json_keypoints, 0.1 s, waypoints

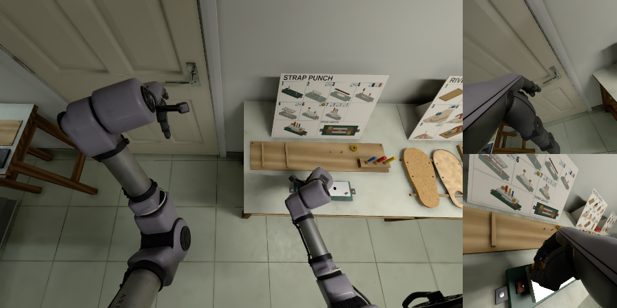R 341 -374 73, 1 0 -100, 55 -84 1, 19, tips 15 28 124, 22 60 125, 5 65 126, -12 43 55, -28 41 51. L 545 86 439, 0 1 -100, -100 1 0, 96, tips 15 12 123, 26 -105 124, 5 -106 125, -16 -106 122, -40 -102 103. Base. Camera 214 -13 918, 35 -9 -93, -24 -97 0
{"right": {"points": [339.4, -373.4, 192.9, 330.1, -357.2, 72.8, 351.4, -389.9, 73.1], "thumb": [14.7, 28.3, 123.9], "index": [21.6, 60.1, 125.0], "middle": [5.0, 64.6, 125.7], "ring": [-11.8, 42.6, 55.3], "little": [-27.8, 40.5, 50.7]}, "left": {"points": [544.6, 84.6, 558.5, 486.9, 86.1, 438.4, 602.9, 85.4, 438.6], "thumb": [15.0, 12.0, 123.1], "index": [25.9, -105.4, 124.4], "middle": [5.0, -106.2, 125.3], "ring": [-16.1, -106.3, 121.7], "little": [-39.7, -102.0, 103.2]}, "base": [0.0, 0.0, 0.000]}

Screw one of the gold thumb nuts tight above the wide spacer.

{"right": {"points": [335.6, -376.5, 192.9, 328.3, -363.9, 72.9, 343.5, -389.0, 72.9], "thumb": [14.7, 27.3, 123.9], "index": [21.6, 60.1, 126.0], "middle": [5.0, 63.6, 125.7], "ring": [-11.5, 41.7, 55.9], "little": [-27.4, 39.9, 50.9]}, "left": {"points": [544.7, 84.5, 558.5, 487.0, 86.0, 438.4, 602.9, 85.3, 438.6]}, "base": [0.0, -0.6, 0.000]}
